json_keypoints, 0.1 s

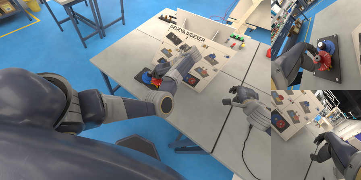R 549 -328 136, 34 -9 -94, 94 2 34, 43, tips 15 18 124, 24 76 125, 6 76 125, -10 40 66, -22 39 60. L 549 71 96, 0 0 -100, 25 -97 0, 32, tips 15 -23 125, 24 -70 125, 7 -70 126, -10 -40 66, -22 -38 59. Camera 94 26 661, 45 22 -87, 43 -90 0
{"right": {"points": [508.5, -317.7, 248.6, 519.7, -328.8, 125.5, 579.3, -327.7, 147.1], "thumb": [15.4, 17.8, 124.0], "index": [23.6, 76.3, 124.8], "middle": [6.0, 76.0, 124.8], "ring": [-10.3, 40.3, 66.4], "little": [-21.6, 38.7, 59.9]}, "left": {"points": [549.6, 71.0, 216.4, 555.9, 45.5, 96.4, 542.7, 96.3, 96.4], "thumb": [14.8, -22.8, 124.5], "index": [23.9, -70.5, 125.2], "middle": [6.5, -70.0, 125.5], "ring": [-9.9, -40.4, 65.8], "little": [-21.6, -38.5, 59.0]}}

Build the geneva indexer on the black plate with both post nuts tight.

{"right": {"points": [509.0, -317.6, 248.4, 520.1, -328.7, 125.3, 579.6, -327.5, 146.9], "thumb": [15.5, 18.5, 124.0], "index": [23.5, 75.6, 124.8], "middle": [5.9, 76.0, 124.8], "ring": [-10.4, 40.4, 66.4], "little": [-21.4, 38.6, 59.9]}, "left": {"points": [550.3, 71.7, 215.6, 554.9, 51.5, 95.6, 544.8, 92.0, 95.6], "thumb": [14.8, -28.2, 124.5], "index": [23.9, -66.0, 125.2], "middle": [6.5, -65.2, 125.5], "ring": [-9.9, -40.4, 65.4], "little": [-21.3, -38.5, 59.1]}}
